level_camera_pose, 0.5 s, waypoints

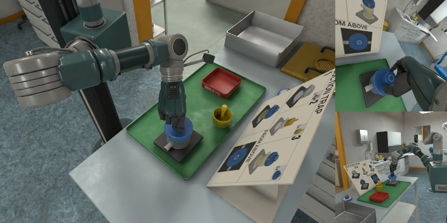R 15 542 400, 2 100 1, 0 1 -100, 30, tips 15 16 124, 16 77 126, 6 44 70, -10 41 62, -22 39 57. Camera 662, -3 77 63, 100 4 0
R504635350502600501500501400030t500500500i500500500m500500500r500500500l500500500

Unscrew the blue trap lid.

R504636350501600500410501456022t500505500i500495500m500500504r500500505l501499503
